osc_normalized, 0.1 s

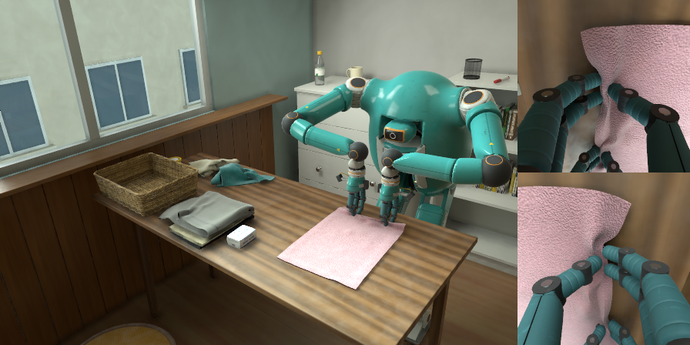R 378 -45 779, 2 0 -100, -100 -5 -2, 0, tips 0 -10 146, 12 7 148, -12 7 148. L 371 82 779, 0 0 -100, 100 5 0, 5, tips 0 13 146, 12 -10 148, -12 -8 147. Base. Camera 1603 653 1557, -66 -64 -40, -67 74 -6

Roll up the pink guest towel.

[0.000, 0.000, 0.000, 0.000, 0.000, 0.000, 1.00, 0.000, 0.024, -0.007, 0.000, 0.000, 0.000, 0.000, 0.002, -0.008, 0.000, 0.000, 0.000, 0.000, 0.000, 0.000, 1.00, 0.000, 0.000, 0.000, 0.000, 0.000, 0.000, 0.000, 0.000, 0.000, 0.000, 0.000, 0.000]
